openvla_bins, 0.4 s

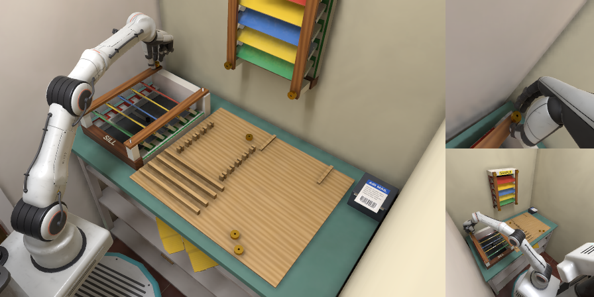R -290 -377 1587, -5 62 78, 24 -75 61, 37, tips 21 37 176, 33 96 178, 9 96 177, -14 57 94, -30 55 84. Base. Camera 1034, 2 -70 -72

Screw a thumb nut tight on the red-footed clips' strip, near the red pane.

128 128 128 127 97 87 70 128 128 128 128 128 128 128 128 128 128 128 128 128 128 128 128 128 128
